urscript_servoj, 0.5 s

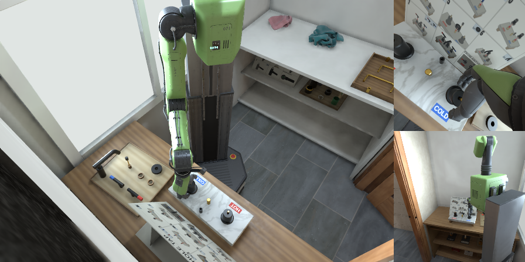R joints 13 4 86 -95 41, 459 -179 123, -39 35 -85, 63 -58 -52, 66, tips 15 6 124, 24 88 125, 6 87 125, -10 41 65. Torso joints 932. Camera 972 -188 1160, -61 6 -79, 14 99 -3
servoj([0.2246, 0.0710, 1.4972, -1.6546, 0.7230])
rq_move(79)
set_thumb([0.015, 0.006, 0.124])
set_index([0.024, 0.088, 0.125])
set_middle([0.006, 0.087, 0.125])
set_ring([-0.010, 0.041, 0.065])
set_torso([0.932])

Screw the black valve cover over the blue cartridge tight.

servoj([0.2606, 0.0113, 1.4489, -1.5999, -0.3889])
rq_move(78)
set_middle([0.006, 0.088, 0.125])
